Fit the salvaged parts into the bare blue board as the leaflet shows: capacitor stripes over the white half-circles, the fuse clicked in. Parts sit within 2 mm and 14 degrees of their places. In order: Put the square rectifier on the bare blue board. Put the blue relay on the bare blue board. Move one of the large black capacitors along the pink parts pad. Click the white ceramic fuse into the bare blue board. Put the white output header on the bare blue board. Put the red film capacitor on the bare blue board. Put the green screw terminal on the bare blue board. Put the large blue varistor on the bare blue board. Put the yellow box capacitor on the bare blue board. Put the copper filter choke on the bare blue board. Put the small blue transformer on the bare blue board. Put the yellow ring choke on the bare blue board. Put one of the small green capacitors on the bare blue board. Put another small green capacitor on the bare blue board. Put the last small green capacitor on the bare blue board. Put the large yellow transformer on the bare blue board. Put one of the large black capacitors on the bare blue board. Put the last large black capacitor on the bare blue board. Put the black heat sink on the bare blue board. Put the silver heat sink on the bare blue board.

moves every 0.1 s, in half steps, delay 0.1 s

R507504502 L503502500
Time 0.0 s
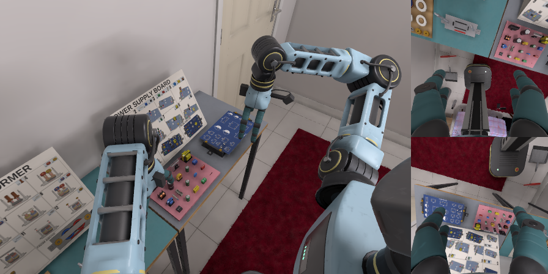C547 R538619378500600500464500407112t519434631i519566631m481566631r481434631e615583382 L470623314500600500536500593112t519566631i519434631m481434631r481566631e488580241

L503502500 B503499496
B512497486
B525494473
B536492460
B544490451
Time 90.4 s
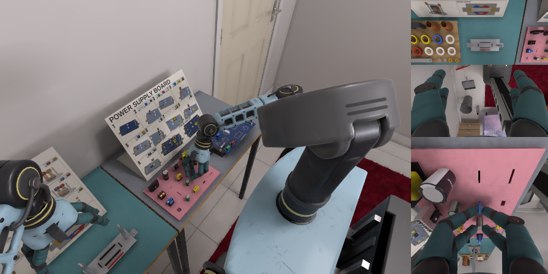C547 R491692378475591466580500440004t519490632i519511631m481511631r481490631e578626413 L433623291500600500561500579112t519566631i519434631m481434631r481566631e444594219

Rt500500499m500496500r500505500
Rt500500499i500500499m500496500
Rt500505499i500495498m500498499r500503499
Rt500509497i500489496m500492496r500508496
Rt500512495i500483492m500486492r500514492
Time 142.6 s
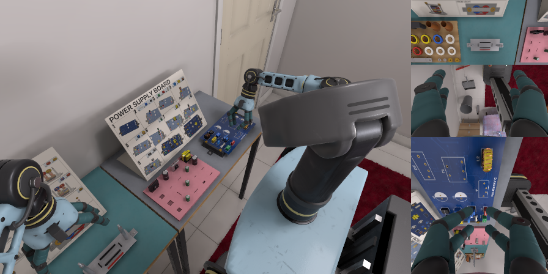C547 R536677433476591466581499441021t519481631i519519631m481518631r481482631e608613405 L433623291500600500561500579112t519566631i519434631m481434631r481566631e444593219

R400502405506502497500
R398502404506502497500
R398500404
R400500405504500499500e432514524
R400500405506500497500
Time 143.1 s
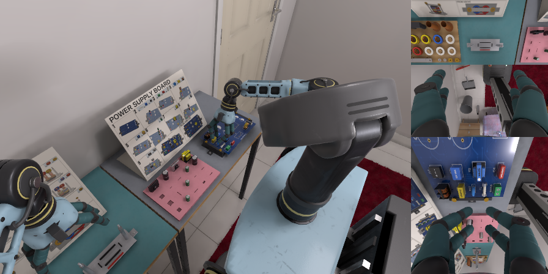C547 R515677414479593470580499440021t519481631i519519631m481518631r481481631e600616409 L433623291500600500561500579112t519566631i519434631m481434631r481566631e444593219

R400502405506500497500
R400502405506500497500
R405504411
R415506418504502499500
R430518431
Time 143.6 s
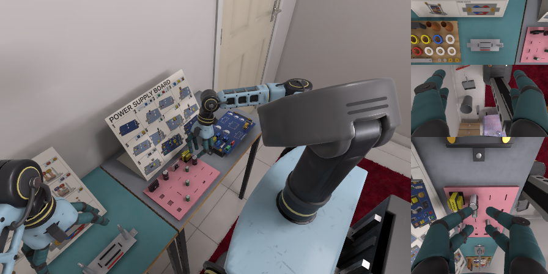C547 R494678395481595474580499440021t519481631i519519631m481518631r481481631e580620413 L433623291500600500561500579112t519566631i519434631m481434631r481566631e444593219

R444530445
R464538463501500501500
R479540478
R493530490
hold
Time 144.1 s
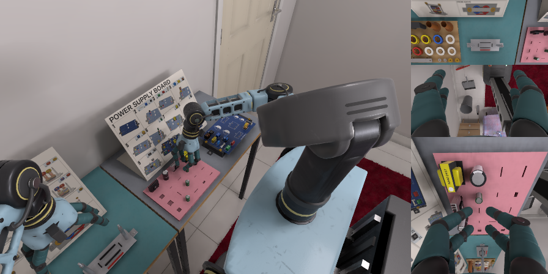C547 R482683384482595475580500440021t519481631i519519631m481518631r481481631e567625412 L433623291500600500561500579112t519566631i519434631m481434631r481566631e444593219

R501506499
hold
hold
R501514501
R500526503
R501534501
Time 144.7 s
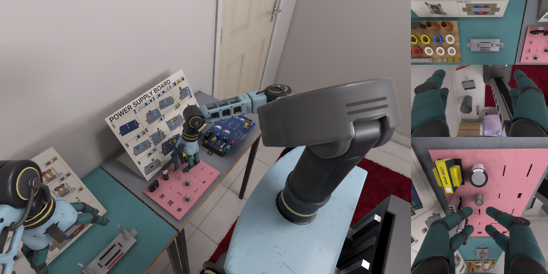C547 R482685384481595475580500440021t519481631i519519631m481518631r481481631e567626412 L433623291500600500561500579112t519566631i519434631m481434631r481566631e444593219

R501532501
R503526500
R503518500
hold
hold
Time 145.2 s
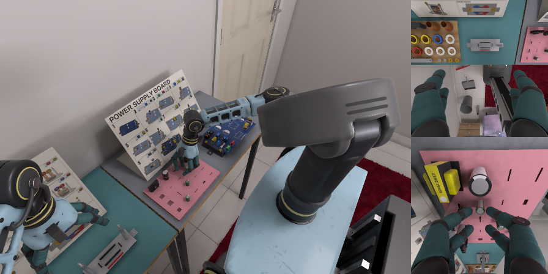C547 R482691384481595475580500440021t519481631i519519631m481518631r481481631e566628412 L433623291500600500561500579112t519566631i519434631m481434631r481566631e444593219

hold
Rt500506500i500495500m500495500r500505500
hold
Rt500506500i500495500m500495500r500505500
Rt500501500i500499500m500499500r500501500
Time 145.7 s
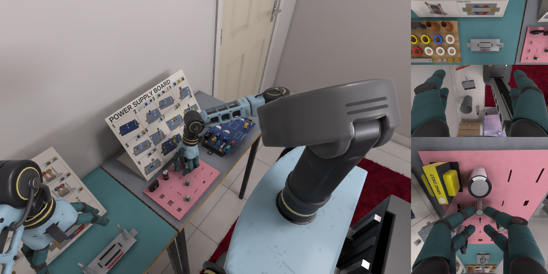C547 R482691384481595475580500440015t519485631i519516631m481515631r481484631e566628412 L433623291500600500561500579112t519566631i519434631m481434631r481566631e444593219

Rt500504498i500493497m500494498r500506498
Rt500508496i500487494m500489495r500511495
Rt500511495i500483492m500485493r500515493
Rm500489495r500511495
R501498499t500511496e497488503
R501494499i500484494
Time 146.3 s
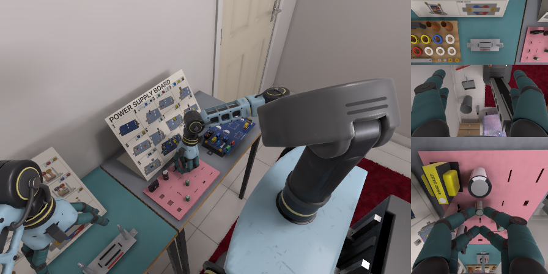C547 R482691384481595475580500440010t519487630i519514630m481506628r481494628e566628412 L433623291500600500561500579112t519566631i519434631m481434631r481566631e444593219

R501488499
R501482499
R501482499
hold
R503496500
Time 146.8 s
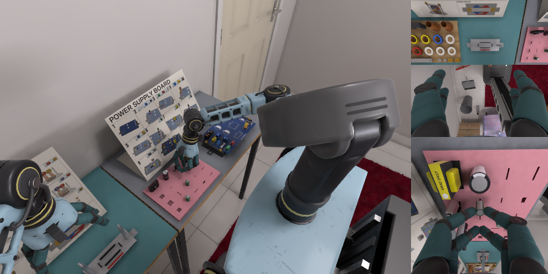C547 R482689384481595475580500440010t519488631i519514631m481506628r481494628e566626412 L433623291500600500561500579112t519566631i519434631m481434631r481566631e444593219

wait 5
R503502500
hold
hold
hold
R503484500t500509496i500483492
R504464504
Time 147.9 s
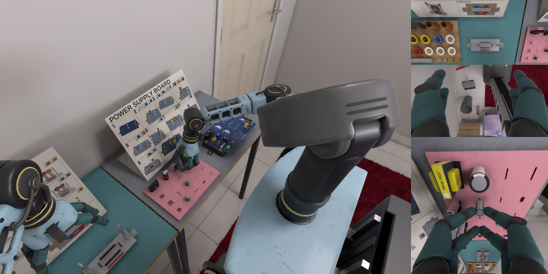C547 R482688384481595475580500440010t519488631i519514631m481506628r481494628e567626412 L433623291500600500561500579112t519566631i519434631m481434631r481566631e444594219

R514446517
R528442537
R548454564
R566472589
R576488604
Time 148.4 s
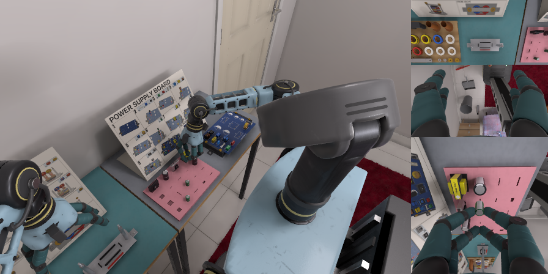C547 R487678391481595476580500440010t519487631i519514630m481506628r481494628e572622413 L433623291500600500561500579112t519566631i519434631m481434631r481566631e444594219

R582496610
R582500610
R583502612
R582502610500500497500
R582502610
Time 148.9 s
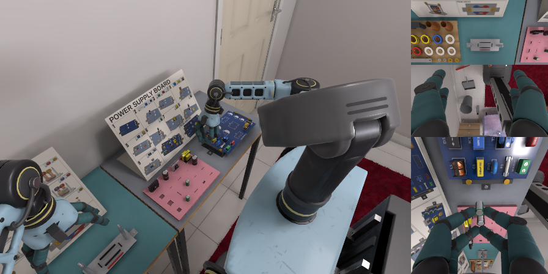C547 R504677415481595475580500440010t519487631i519514630m481506628r481494628e588619412 L433623291500600500561500579112t519566631i519434631m481434631r481566631e444594219

R582502610
R583502612499498499500
R583502612
R582500610
R582500610
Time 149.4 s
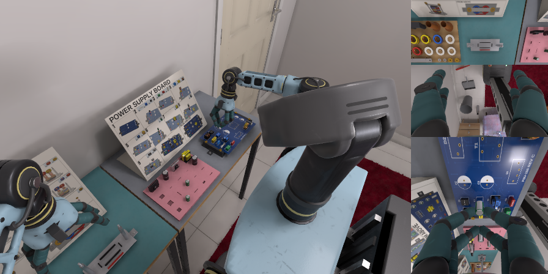C547 R521677438482595473580499440010t519487631i519514630m481506628r481494628e594617411 L433623291500600500561500579112t519566631i519434631m481434631r481566631e444594219

R580502609
R575506603e470496509
R568514593
R554528573
R539540552503500497500
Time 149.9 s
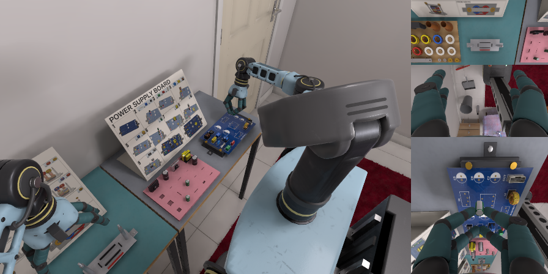C547 R537678460482594473580499441010t519487631i519514630m481506628r481494628e591617412 L433623291500600500561500579112t519566631i519434631m481434631r481566631e444594219

R524546530
R511542514
R503530503
hold
R499506499
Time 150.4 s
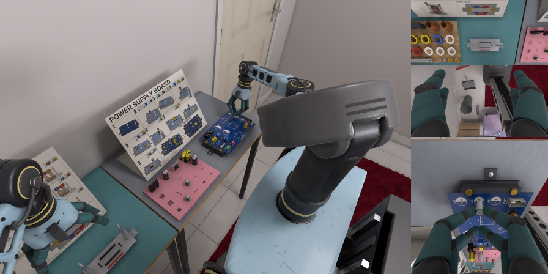C547 R541686466483595473580498441010t519487631i519514630m481506628r481494628e584620413 L433623291500600500561500579112t519566631i519434631m481434631r481566631e444594219

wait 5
R500500497
hold
hold
R501500496
R501500496501502504500
hold
